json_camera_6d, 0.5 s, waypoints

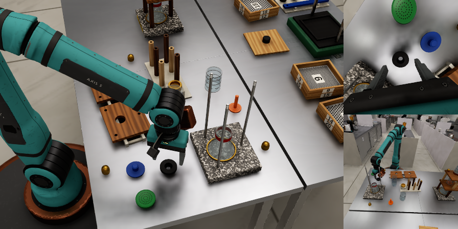R -11 132 1152, 0 66 75, -97 -18 16, 72. Base. Camera 1008, 0 -67 -75
{"arm": {"position": [-0.011, 0.132, 1.152], "rotation": [-0.241, 0.727, -0.643, -0.970, -0.179, 0.161], "gripper": 0.072}, "base": [0.000, 0.000, 0.000]}

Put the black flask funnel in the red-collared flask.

{"arm": {"position": [-0.010, 0.159, 1.182], "rotation": [-0.248, 0.720, -0.648, -0.969, -0.185, 0.165], "gripper": 0.072}, "base": [0.000, 0.000, 0.000]}
